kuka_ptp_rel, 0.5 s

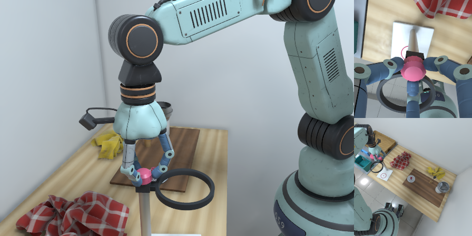R joints -11 13 85 -2 72 136, 476 88 238, -1 0 -100, -57 -82 0, 30, tips 0 -22 146, 19 13 146, -19 11 146. Torso joints 235. Base. Camera 519 531 535, -22 -90 -38, -97 24 0

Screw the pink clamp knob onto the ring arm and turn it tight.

PTP_REL {A1 0.01, A2 0.09, A3 -0.09, A4 0.01, A5 0.30, A6 -57.78}
GRIP(36.0)
SET_thumb({thumb_x 0.0, thumb_y -3.9, thumb_z 0.4})
SET_index({index_x 2.3, index_y 2.6, index_z 0.8})
SET_middle({middle_x -2.9, middle_y 2.0, middle_z 0.6})
